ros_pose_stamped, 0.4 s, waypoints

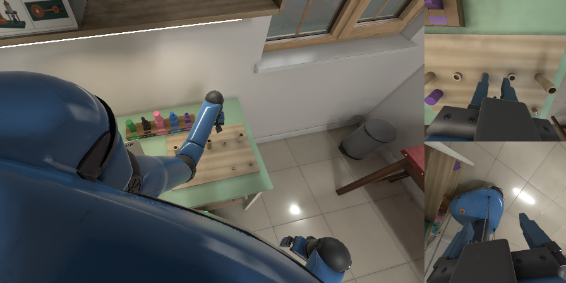R 230 -235 131, 0 0 -100, -8 -100 0, 94. L 550 292 113, 0 0 -100, 54 -84 0, 28. Base. Head 30 59. Camera 88 34 891, 44 26 -86, 50 -87 0
right_pose: {position: {x: 0.2298, y: -0.2354, z: 0.1314}, orientation: {x: 0.999, y: -0.042, z: -0.001, w: 0.002}}
right_gripper: {position: 0.0940}
left_pose: {position: {x: 0.5503, y: 0.2919, z: 0.1130}, orientation: {x: -0.959, y: -0.282, z: 0.001, w: 0.001}}
left_gripper: {position: 0.0279}
base: {forward: 0.0000, left: 0.0000, turn_left: 0.000}
head: {pan: 0.525, tilt: 1.036}

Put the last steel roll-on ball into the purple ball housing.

right_pose: {position: {x: 0.2297, y: -0.2353, z: 0.1314}, orientation: {x: 0.999, y: -0.042, z: -0.001, w: 0.002}}
left_pose: {position: {x: 0.5306, y: 0.1434, z: 0.0906}, orientation: {x: -0.957, y: -0.291, z: 0.004, w: 0.002}}
